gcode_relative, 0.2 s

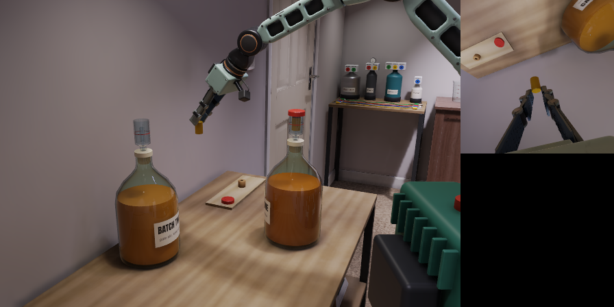R 781 65 327, 64 -1 -77, 0 100 -1, 22. Base. Camera 47 1016 579, 53 -80 -29, -83 -55 -1

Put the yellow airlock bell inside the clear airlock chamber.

G91 G1 X-2.3 Y41.6 Z23.6 A0.4 B-0.2 C3.8 S17.7
